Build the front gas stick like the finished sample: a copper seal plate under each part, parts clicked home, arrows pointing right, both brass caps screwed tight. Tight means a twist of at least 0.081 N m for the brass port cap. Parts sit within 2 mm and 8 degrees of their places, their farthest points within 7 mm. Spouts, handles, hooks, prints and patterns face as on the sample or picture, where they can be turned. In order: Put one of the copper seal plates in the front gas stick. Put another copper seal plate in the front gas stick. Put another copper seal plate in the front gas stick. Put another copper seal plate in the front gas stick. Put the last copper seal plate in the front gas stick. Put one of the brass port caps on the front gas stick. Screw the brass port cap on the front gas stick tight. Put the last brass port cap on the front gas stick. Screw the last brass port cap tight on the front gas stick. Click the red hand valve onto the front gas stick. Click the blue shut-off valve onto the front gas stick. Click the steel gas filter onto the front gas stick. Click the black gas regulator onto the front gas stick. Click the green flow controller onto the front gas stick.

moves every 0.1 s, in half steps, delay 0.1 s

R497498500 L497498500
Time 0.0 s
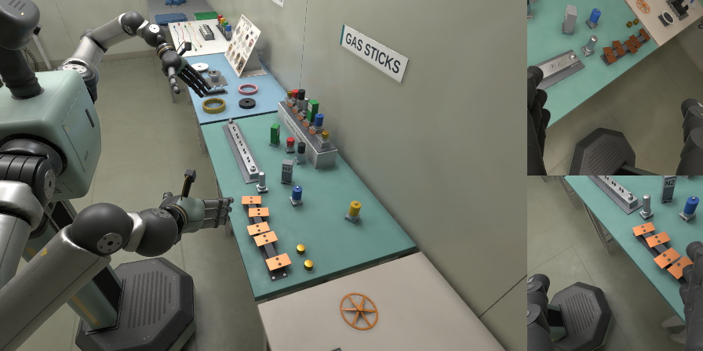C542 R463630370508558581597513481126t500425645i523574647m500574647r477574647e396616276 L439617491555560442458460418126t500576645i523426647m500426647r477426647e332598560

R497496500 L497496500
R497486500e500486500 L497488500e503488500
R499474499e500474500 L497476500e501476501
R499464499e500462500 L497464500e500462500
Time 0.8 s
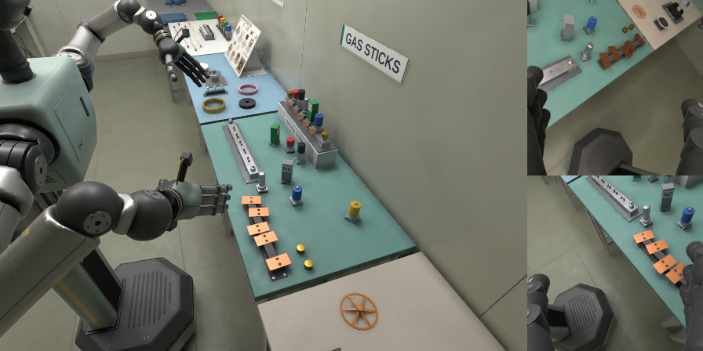C542 R463618369508558581597513481126t500425645i523574647m500574647r477574647e396606276 L439604491555560442458460418126t500576645i523426647m500426647r477426647e333589561

R497460500e500460500 L497462500e500462500
R497462500e500462500 L497460500e500464500
R497464500e500464500 L497464500e501466501
R497466500e500464500 L497466500e501466501
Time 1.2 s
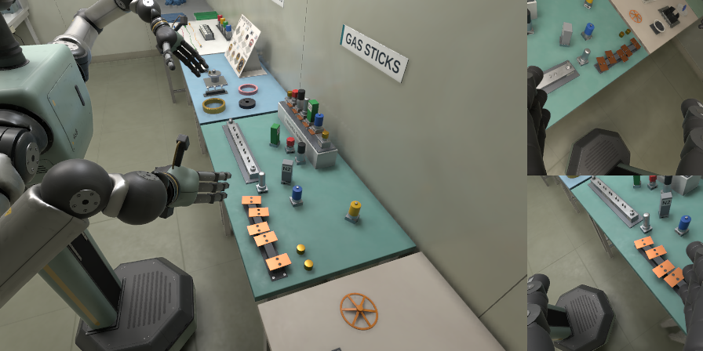C542 R463609370508558581597513481126t500425645i523574647m500574647r477574647e396595276 L439595491555560442458460418126t500576645i523426647m500426647r477426647e333578561

R499462499e500462500 L497462500e501462501
R497458500e500456500 L497456500e501458501
R497454500e500454500 L497454500e503456500
R497454500e500454500 L497454500e503456500
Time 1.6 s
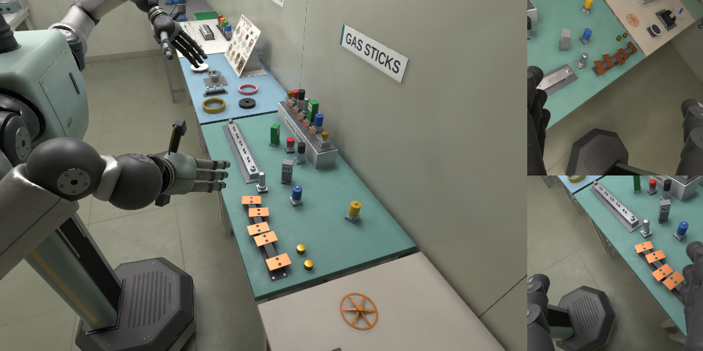C542 R463601370508558581597513481126t500425645i523574647m500574647r477574647e396589276 L439587491555560442458460418126t500576645i523426647m500426647r477426647e333572561

R497456500e500456500 L497458500e503458500
R497458500e500456500 L497458500e501458501
R497454500e500454500 L499454499e501456501
R497458500e500458500 L497458500e501458501
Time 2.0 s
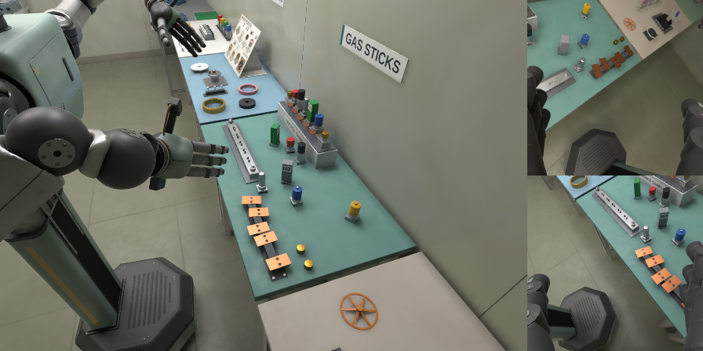C542 R463592370508558581597513481126t500425645i523574647m500574647r477574647e396579276 L439578491555560442458460418126t500576645i523426647m500426647r477426647e333562561

R497462500e500460500 L497462500e500458500
R497470500e499462501 L497468500e496456499
R497482500e499476501 L497482500e496472499
R499492499
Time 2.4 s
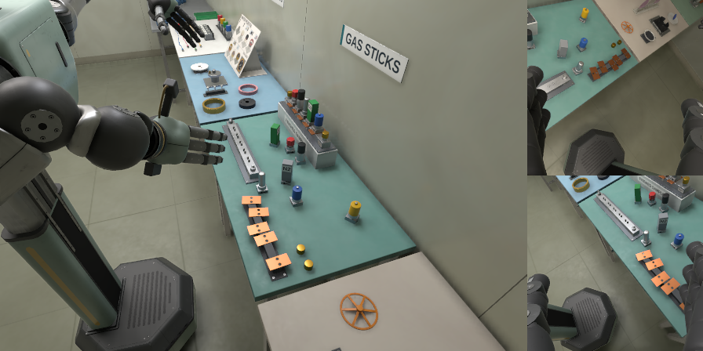C542 R463585370508558581597513481126t500425645i523574647m500574647r477574647e396571276 L440571491555560442458460418126t500576645i523426647m500426647r477426647e332553561

hold
hold
hold
hold
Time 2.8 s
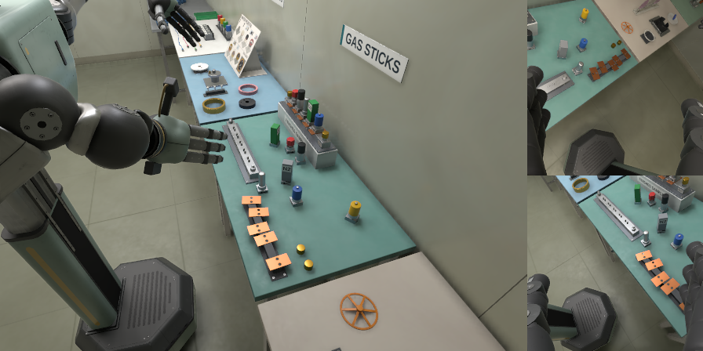C542 R463584369508558581597513481126t500425645i523574647m500574647r477574647e396570276 L440571491555560442458460418126t500576645i523426647m500426647r477426647e332552560

B501499499
B505494496
B511484491
B518474486
B524465481
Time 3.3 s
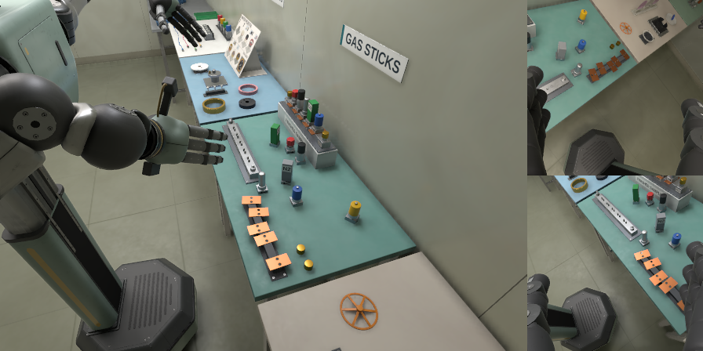C542 R464584367509559581597513480126t500425645i523574647m500574647r477574647e397570273 L442570489555559441457460419126t500576645i523426647m500426647r477426647e337552558

B529458476
B533452473
B536448471
B536447470
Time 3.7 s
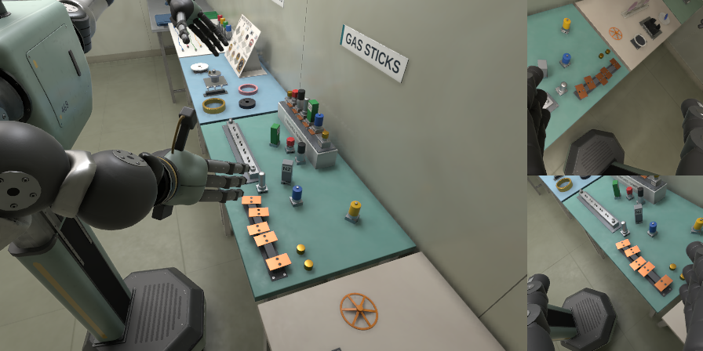C542 R477584343514558580595513473126t500425645i523574647m500574647r477574647e402570255 L463570465550560438451460422126t500576645i523426647m500426647r477426647e363552544

B536445469
B535447470
B532452473
B529458475
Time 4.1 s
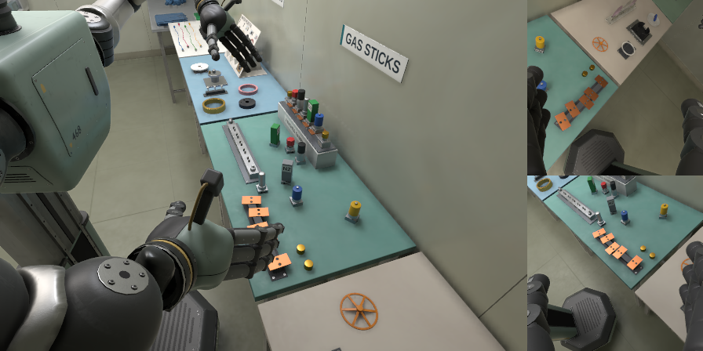C542 R491584307522558578592513464126t500425645i523574647m500574647r477574647e408570226 L490570431544560433444460427126t500576645i523426647m500426647r477426647e399552517

B525465479
B519474485
B512483491
hold
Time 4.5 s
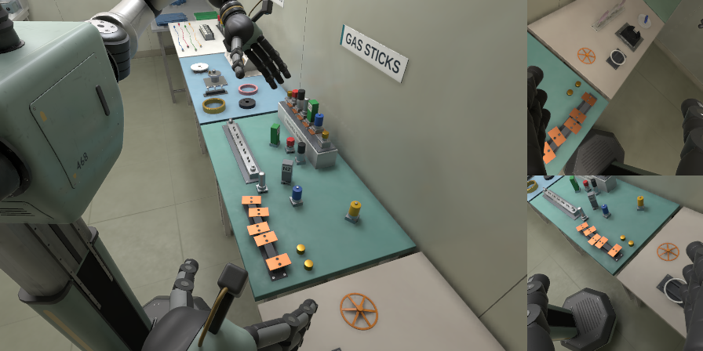C542 R497585288526558577590514459126t500425645i523574647m500574647r477574647e409570214 L502570411540560431440460430126t500576645i523426647m500426647r477426647e413551505

hold
hold
hold
hold
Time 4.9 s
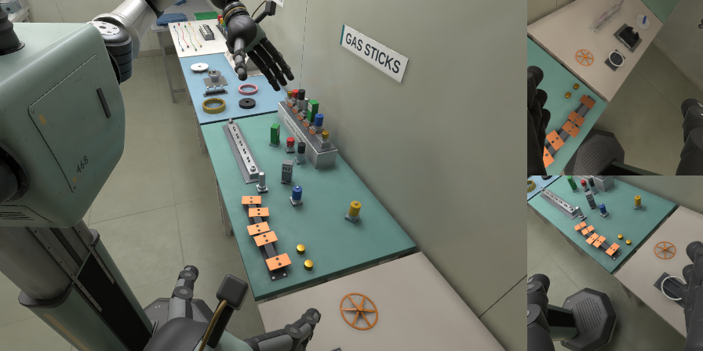C542 R496584288527558577590513458126t500425645i523574647m500574647r477574647e409570213 L502570411540560431440460431126t500576645i523426647m500426647r477426647e415552504

hold
hold
hold
hold
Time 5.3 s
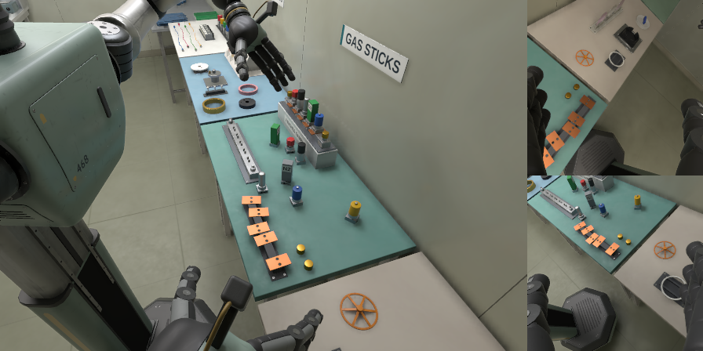C542 R497585287527558577590514458126t500425645i523574647m500574647r477574647e409570213 L504571410540560431440460431126t500576645i523426647m500426647r477426647e416552504

hold
hold
Li500496498r500496498
Li500487494r500487494
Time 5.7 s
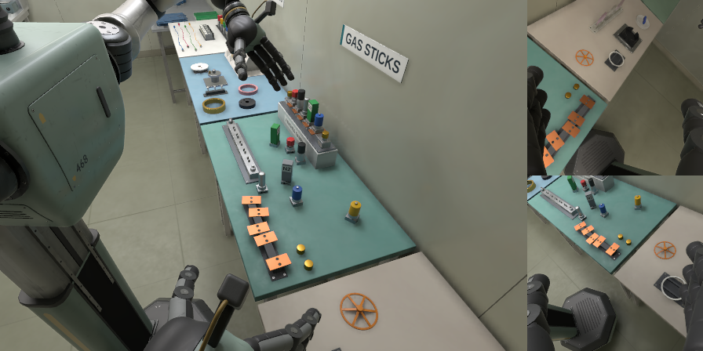C542 R497584287527558577590513458126t500425645i523574647m500574647r477574647e409570213 L503570410540560431440460431126t500576645i523426647m500426647r477426647e415552504

Li500481490r500481490
Li500477486r500477486
Li500483488r500483488
hold
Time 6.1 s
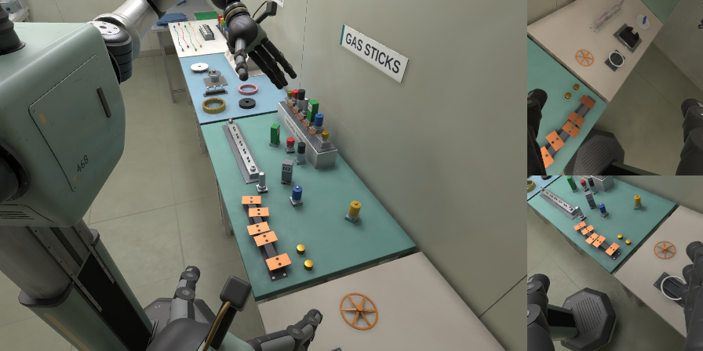C542 R497584287527558577590513458126t500425645i523574647m500574647r477574647e409570213 L503570410540560431440460431126t500576645i523407637m500426647r477407637e416552504

hold
hold
L499502496499496510500t500498500m500502500
L500506492498494521500t500495500m500505500
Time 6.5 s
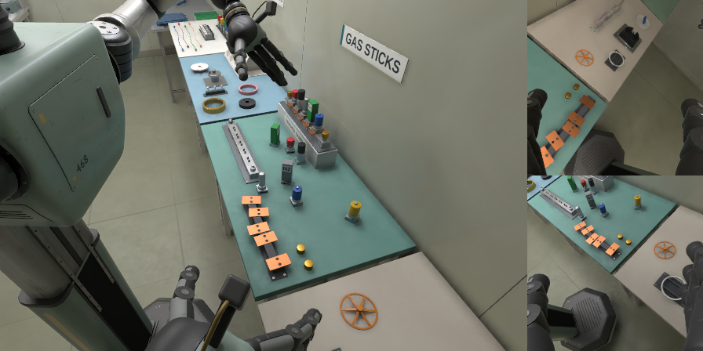C542 R497584287527558577590513458126t500425645i523574647m500574647r477574647e409570213 L503570410540560431440460431126t500576645i523398630m500426647r477398630e416552504

L503510486494490534500t500492500m500508500
L506516483490484544500t500490500m500509500
L506520480487482552500t500490500m500510500
L503522480486480554500t500491500m500510500
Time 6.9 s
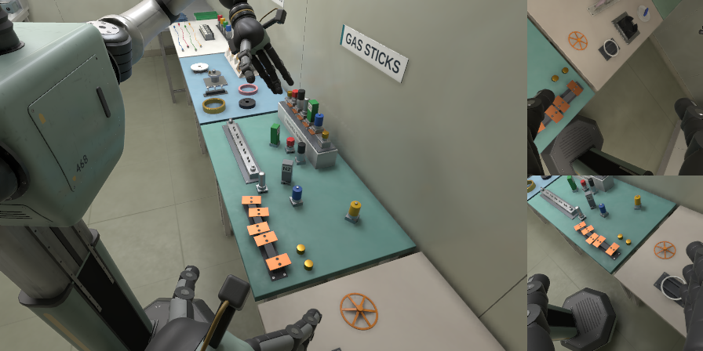C542 R497584287527558577590513458126t500425645i523574647m500574647r477574647e409570213 L504573407531565431457445429115t500568645i523398630m500435647r477398630e428555503

L503526477487478555500t500493500m500511500
L503530477490478555500t500494500m500511500
L504534476495478555500t500494499m500504500
L507538476500478557500t500493499m500504500e571516472
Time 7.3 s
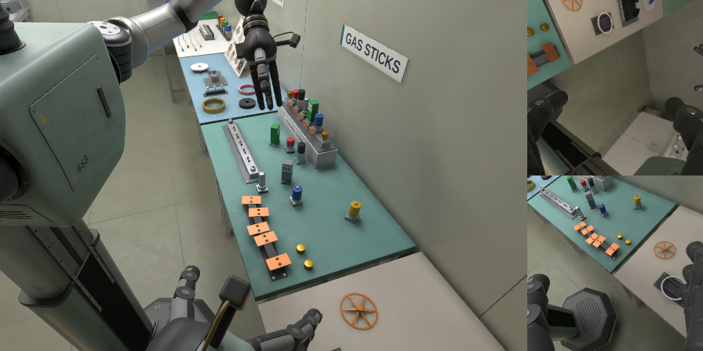C542 R497584287527558577590513458126t500425645i523574647m500574647r477574647e409570213 L505579402514568428495428431093t500558646i523398630m500448647r477398630e441560499

L507542476505478557500t500493500m500504500e565502469
L506546475510478558500t500500501m500507500e562484469
L504548473515476552500t500488500i500502502m500525497r500502502e560478469
L504552473521474552500t500500499i500500499m500500499r500500499e562472464
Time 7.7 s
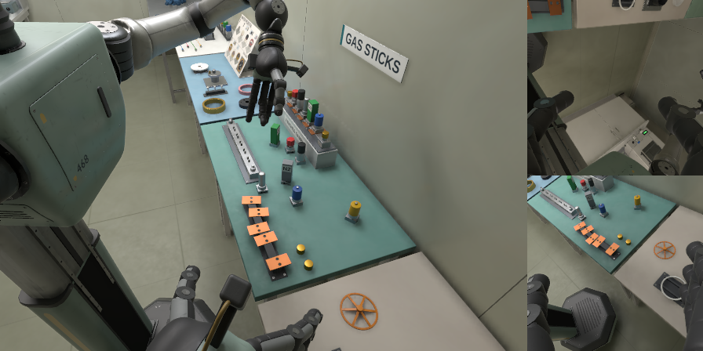C542 R497584287527558577590513458126t500425645i523574647m500574647r477574647e409570213 L506588397496572431536437432082t500552646i523398630m500453647r477398630e455560493

L506554472527474550500t500498499m500494500e568466455
L506558472531474548500t500498499i500498498m500490501r500498498e570462448
L504564470535472544500t500499500i500498498m500495501r500498498e568460438
L506566469539470540500m500498500e568456430
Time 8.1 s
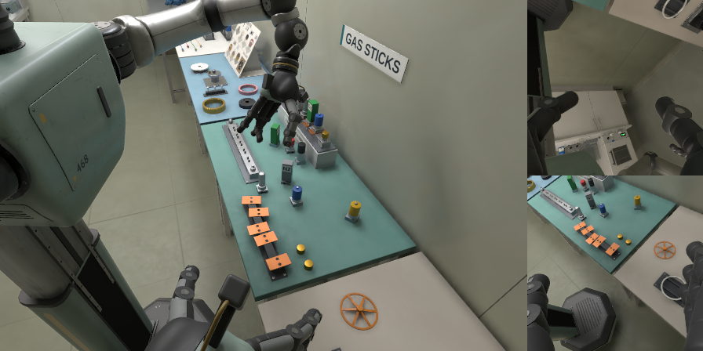C542 R497584287527558577590513458126t500425645i523574647m500574647r477574647e409570213 L507601391479580443568470433076t500549645i523401632m500455647r477401632e469553484

L504568467545470534500e570450417
L503572469549470530500e567450408
L503574469552468521500i500497498m500499500r500497498e563454399
L503578469554466514500e557458387
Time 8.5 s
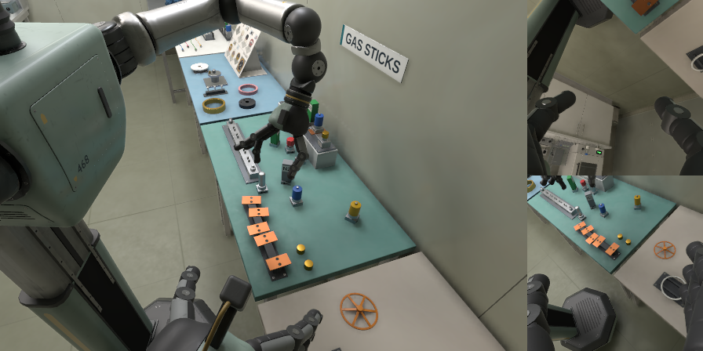C542 R497584287527558577590513458126t500425645i523574647m500574647r477574647e409570213 L509616385467588465585511448077t500549645i523402633m500454647r477402633e483543467

L502580470555464507500i500496496r500496496e552466379
L503580472555464502500e547492374
L502584470555462493500i500498498r500498498e540508370
L499588470554462486500e532520367
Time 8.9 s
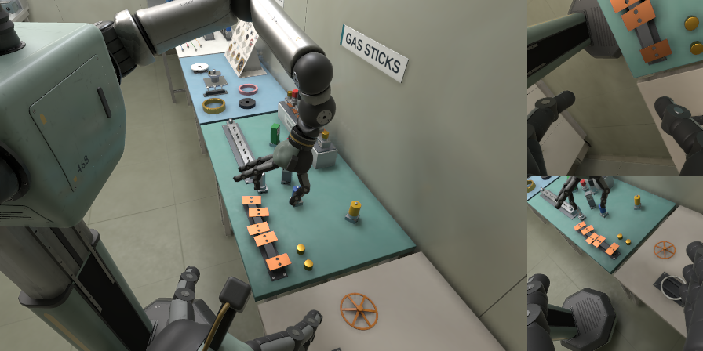C542 R497584286527558577590513458126t500425645i523574647m500574647r477574647e409570213 L510636378467594498594532486078t500549645i523398629m500453647r477398630e497538434

L500584472551464480500e523536373
L499586473548464475500e513544366
L499596476547466473500e501552356
L500602480543472478500e489576359
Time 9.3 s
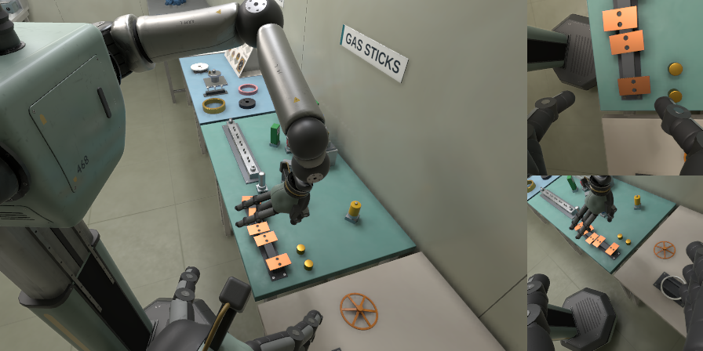C542 R497584287527558577590513458126t500425645i523574647m500574647r477574647e409570213 L511655373479594526596516522078t500549645i523398629m500453647r477398629e499547406

L500604486530482485500e482590388
L499596493516490490500e483588429
L497574500e489570463
L496550504e493550482
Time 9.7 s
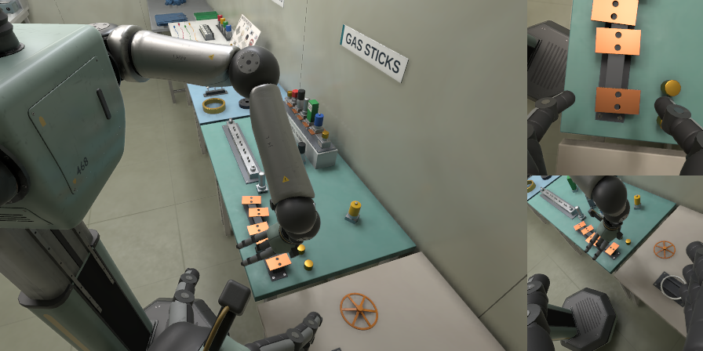C542 R497584286527558577590513458126t500425645i523574647m500574647r477574647e409570213 L512674370484589542594501535078t500549645i523398629m500453647r477398629e497561390

L497524503
hold
hold
hold
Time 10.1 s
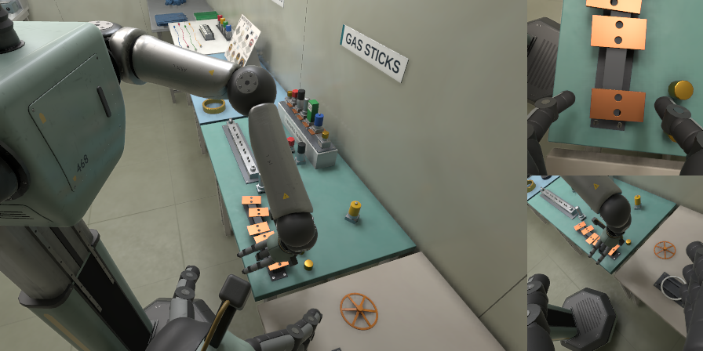C542 R497584287527558577590513458126t500425645i523574647m500574647r477574647e409570213 L512681370484590542594500535078t500549645i523398629m500453647r477398629e496567389

hold
L499498504
L497498506
L497496506
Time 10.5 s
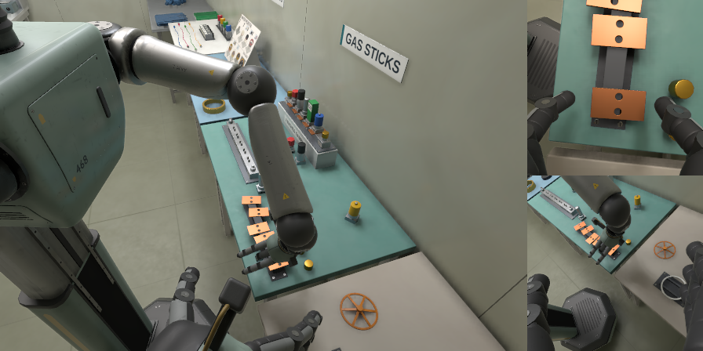C542 R497584286527558577590513458126t500425645i523574647m500574647r477574647e409570213 L512681370484590542594500535078t500549645i523398629m500453647r477398629e496567389

hold
L497498503
hold
hold
L503508500
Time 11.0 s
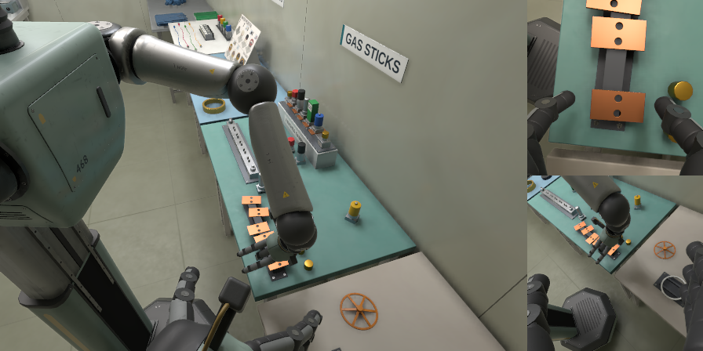C542 R497584286527558577590513458126t500425645i523574647m500574647r477574647e409570213 L512681370484590541594500535078t500549645i523398629m500453647r477398629e496567389

L507520496500500503500
L507532493
L504538496499500501500
L501536499
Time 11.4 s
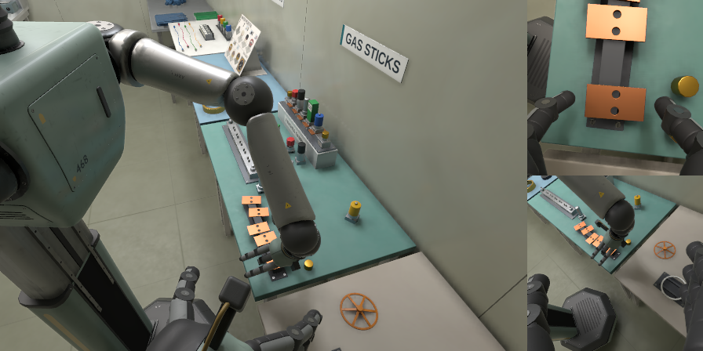C542 R497584287527558577590513458126t500425645i523574647m500574647r477574647e409570213 L513686369483589541594502535078t500549645i523397629m500453647r477398629e494571386

L500524503
L499512504
hold
L497498503500500500500
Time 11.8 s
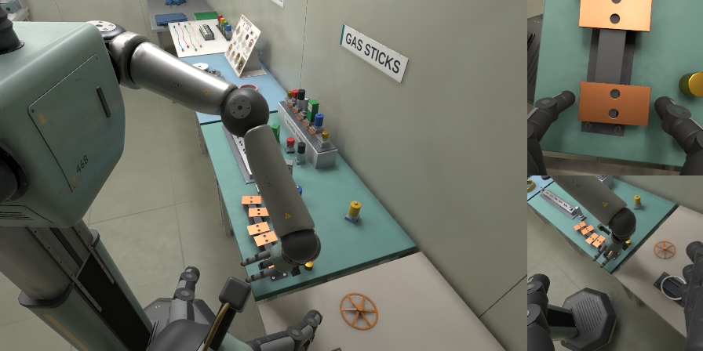C542 R497584287527558577590513458126t500425645i523574647m500574647r477574647e409570213 L514691369482589541594502535078t500549645i523398629m500453647r477398629e492577384

hold
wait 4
L497498500
hold
hold
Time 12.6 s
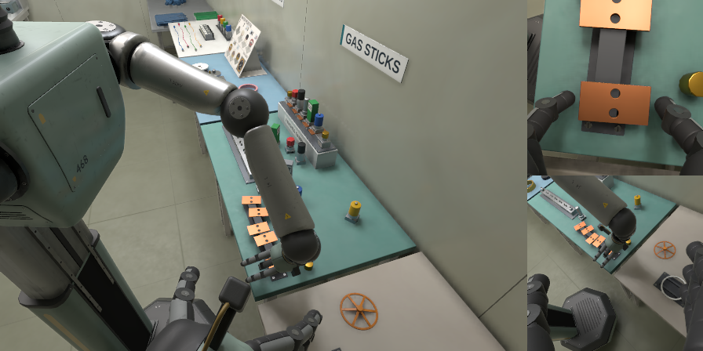C542 R497584287527558577590513458126t500425645i523574647m500574647r477574647e409570213 L514691368482589541594502535078t500549645i523398629m500453647r477398629e492577383

hold
Lt500497500m500503500
Lt500494500m500507500
Lt500490500m500510500
Lt500490500m500510500
Lt500496500m500505500
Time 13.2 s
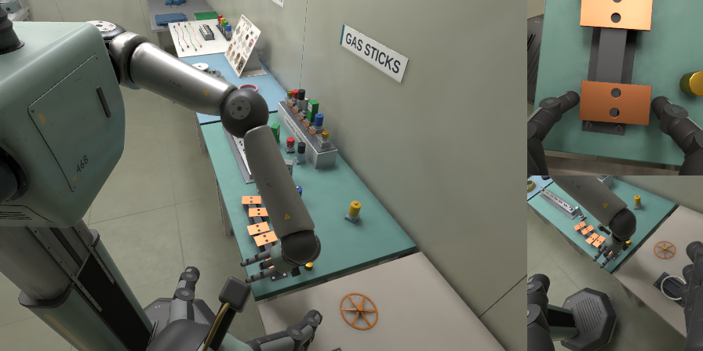C542 R497584287527558577590513458126t500425645i523574647m500574647r477574647e409570213 L513691368482589541594502535065t500543645i523398629m500460647r477398629e492577383

Lt500499499i500501501m500505499r500501501
Lt500498499i500505504m500508499r500505504
Li500506505m500507499r500506505
Lt500495500i500506505m500507500r500506505
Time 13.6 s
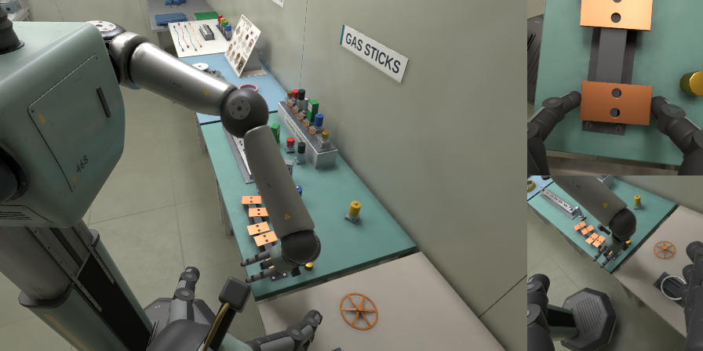C542 R497584287527558577590513458126t500425645i523574647m500574647r477574647e409570213 L513691368482589541594502535065t500543645i523399630m500461647r477399630e492577383

Li500506505r500506505
L496488504i500507505r500507505
L497470506i500507505m500507499r500507505
L491456525
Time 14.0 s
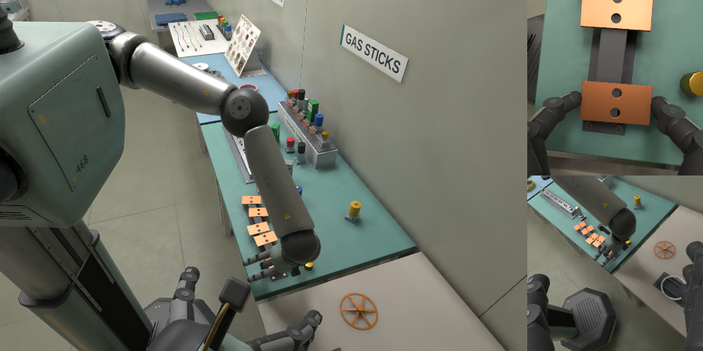C542 R497584286527558577590513458126t500425645i523574647m500574647r477574647e409570213 L513689368483589541594502535064t500543645i523408637m500461647r477408637e493574385

L481454558i500504502r500504502
L474458590
L468466610
L465470619
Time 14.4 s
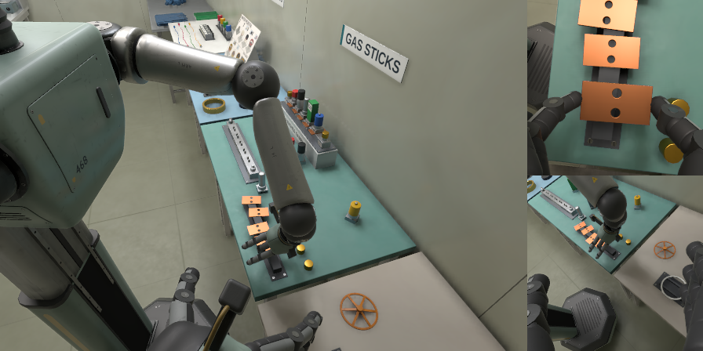C542 R497584286527558577590513458126t500425645i523574647m500574647r477574647e409570213 L511681379483589541594502535064t500543645i523413640m500461647r477413640e499566398

L464472617
L464472620
L464472617501502501500
L465472619
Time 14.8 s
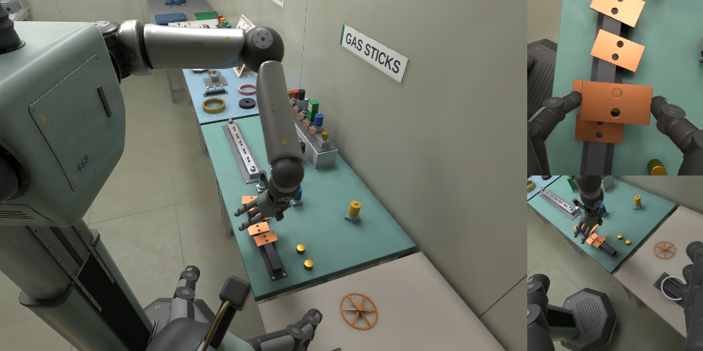C542 R497584287527558577590513458126t500425645i523574647m500574647r477574647e409570213 L503674408483590541594502535064t500543645i523413640m500461647r477413640e500555430

L465474619e475464595
L465474621e467462597
L465474619
L467472620e444486614
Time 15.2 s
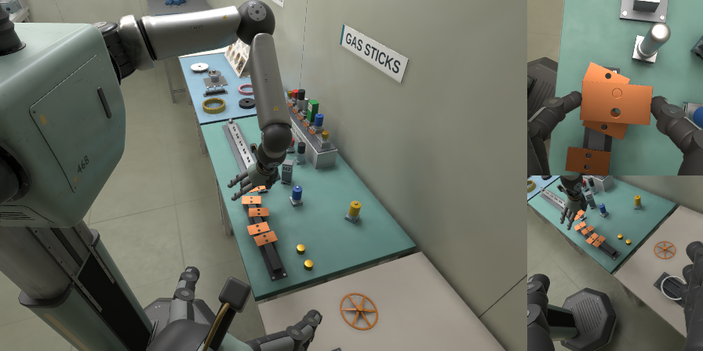C542 R497584287527558577590513458126t500425645i523574647m500574647r477574647e409571213 L497669430483589541594502534064t500543645i523413640m500461647r477413640e495549447

L465472621500500500500
L465474619
L465474619e413496600
L465472621e399504600
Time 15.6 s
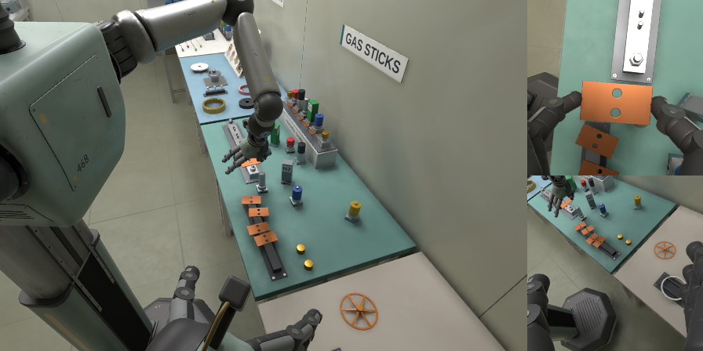C542 R497584287527558577590513458126t500425645i523574647m500574647r477574647e409570213 L490664456483590541594503534064t500543645i523413640m500461647r477413640e481545471

L465474621501500499500e389508593
L467476620e388516580
L465480621e378530573
L467492620
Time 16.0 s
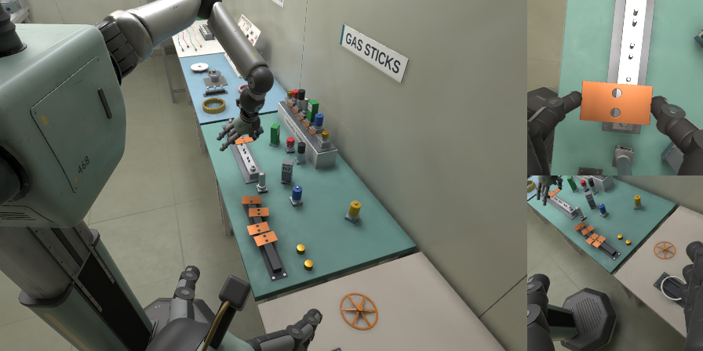C542 R497584287527558577590513458126t500425645i523574647m500574647r477574647e409570213 L482658485483590541594503534064t500543645i523413640m500461647r477413640e449549496

L467506620
L467520617501502499500
L467536614
L470548612
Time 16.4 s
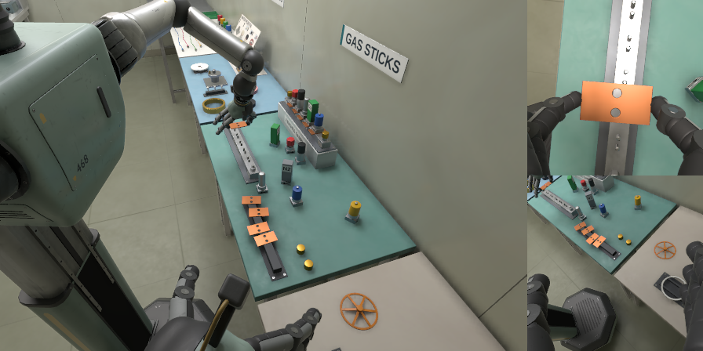C542 R497584287527558577590513458126t500425645i523574647m500574647r477574647e409570213 L475661511483590541594503533064t500543645i523413640m500461647r477413640e428559503

L470556609
L473558600504500499500
L477556590
L485542571503502497500e511506497
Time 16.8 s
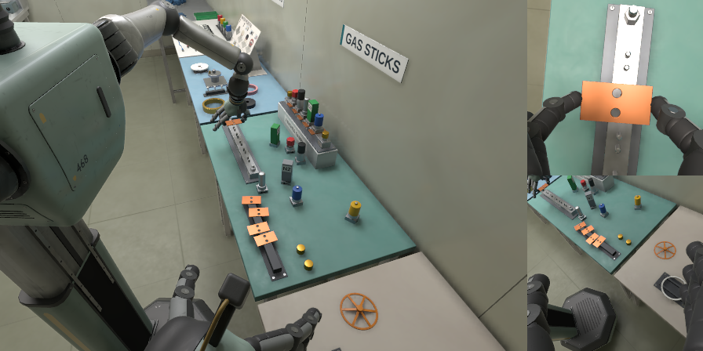C542 R497584287527558577590513458126t500425645i523574647m500574647r477574647e409570213 L469672531482589541594504534064t500543645i523413640m500461647r477413640e424562503

L488528548e510506496
L493520527e511504497
L497516508
L499510501
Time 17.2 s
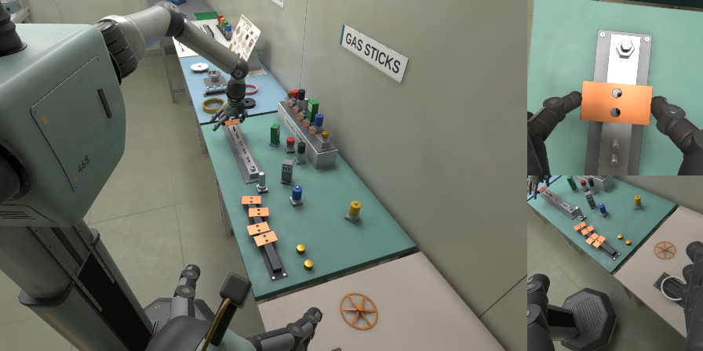C542 R497584287527558577590513458126t500425645i523574647m500574647r477574647e409570213 L466680542483589542594503533064t500543645i523413640m500461647r477413640e426563503

Le507504499
Le500504497
L497498497e499504499
Le499502499
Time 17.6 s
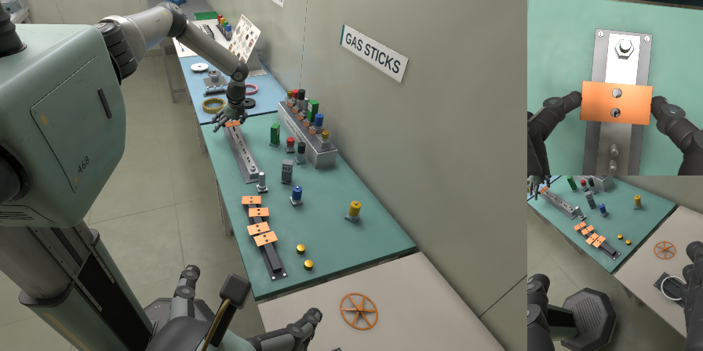C542 R497584287527558577590513458126t500425645i523574647m500574647r477574647e410570213 L466681542483589542594502533064t500543645i523413640m500461647r477413640e428563503

hold
hold
hold
hold
hold
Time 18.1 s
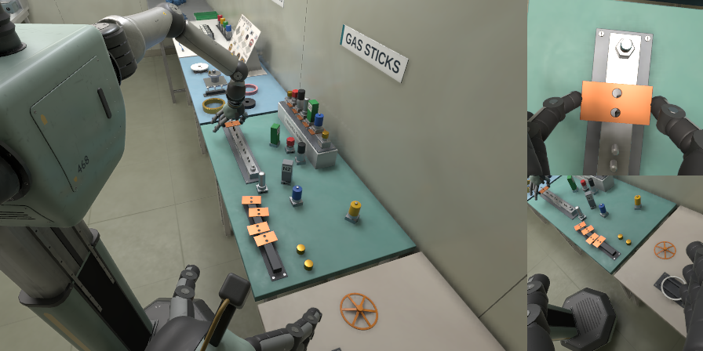C542 R497584287527558577590513458126t500425645i523574647m500574647r477574647e409570213 L466681542483589542594502533064t500543645i523413640m500461647r477413640e427563503

L499498496
L499500493
hold
L499498499
hold
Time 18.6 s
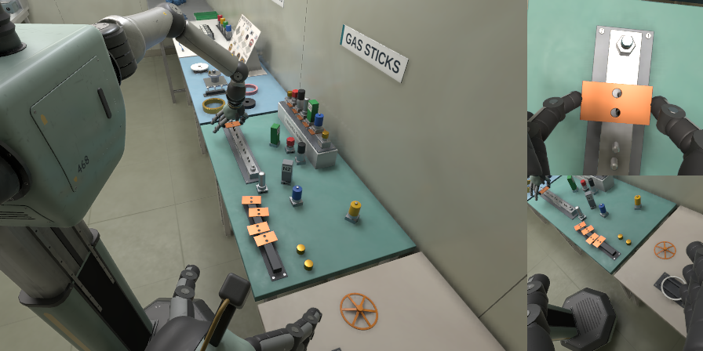C542 R497584287527558577590513458126t500425645i523574647m500574647r477574647e409570213 L467682542483589542594502533064t500543645i523413640m500461647r477413640e427564503

hold
L501502499499502501500
L506510500497504500500
L506510500
L500504500499500499500
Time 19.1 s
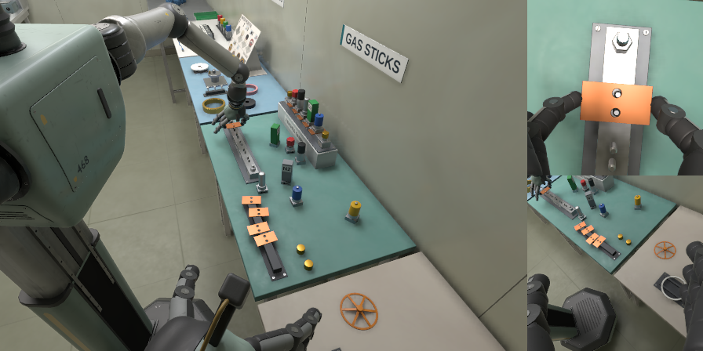C542 R497584287527558577590513458126t500425645i523574647m500574647r477574647e409570213 L468683542484590541595503531064t500543645i523413640m500461647r477413640e429564502

L499498499499500499500
hold
hold
hold
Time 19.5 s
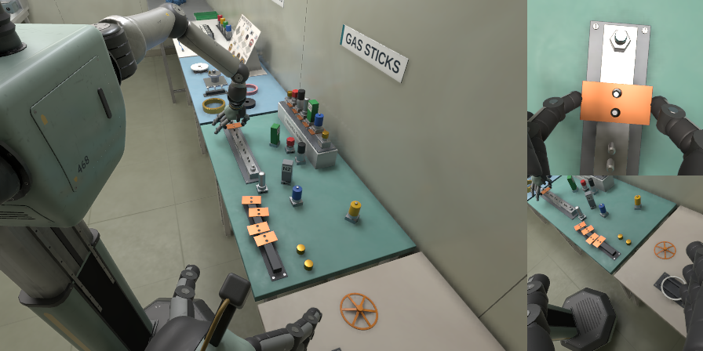C542 R497584287527558577590513458126t500425645i523574647m500574647r477574647e409570213 L468683542484590540595503531064t500543645i523413640m500461647r477413640e429564502

hold
L497498500
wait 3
L497496497501500501500
L499498496
L500498497503500500500
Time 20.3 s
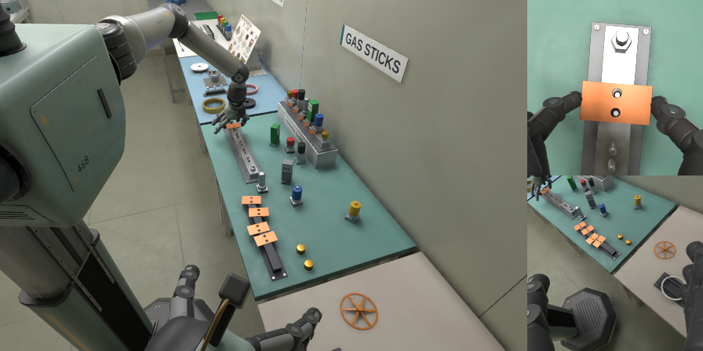C542 R497584287527558577590513458126t500425645i523574647m500574647r477574647e409570213 L468683542484590541595503531064t500543645i523413640m500461647r477413640e429564502

hold
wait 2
L499500499
L499502499
L499506499500500503500e507506496
